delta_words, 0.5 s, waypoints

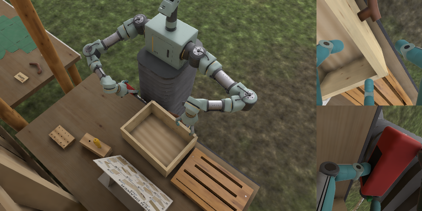R -184 1312 907, 38 82 42, 64 -56 53, 79, tips 0 -5 136, 60 42 148, -46 45 150. L 195 1198 587, 0 100 -1, 68 0 74, 89, tips 0 53 147, 46 -26 146, -45 -27 147. Base. Camera 2141, 2 86 52, 100 -2 0

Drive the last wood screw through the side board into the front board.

R right 2 near 1 tipaway 0 close 15t500528472i479473504m521464500 L right 0 open 1t500500500i500500500m500501500 B500500500
